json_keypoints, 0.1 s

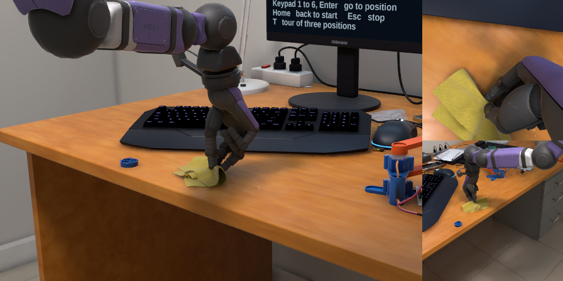R 492 149 22, -48 5 -88, 87 -10 -48, 0, tips 15 47 120, 23 59 122, 4 58 124, -8 29 64, -17 31 56. Camera -297 -702 368, 65 71 -26, 73 -68 -3
{"arm": {"points": [549.0, 143.6, 127.1, 483.0, 150.2, 26.6, 500.4, 148.3, 17.0], "thumb": [14.7, 47.4, 119.6], "index": [23.1, 58.7, 122.1], "middle": [3.6, 58.0, 123.9], "ring": [-7.9, 29.0, 64.2], "little": [-17.0, 31.0, 56.3]}}

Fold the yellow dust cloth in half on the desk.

{"arm": {"points": [549.0, 143.7, 127.2, 472.8, 151.5, 32.3, 510.8, 147.3, 11.5], "thumb": [15.7, 22.4, 121.7], "index": [24.1, 69.7, 123.1], "middle": [6.6, 70.0, 121.9], "ring": [-8.9, 31.0, 78.2], "little": [-18.0, 32.0, 70.3]}}
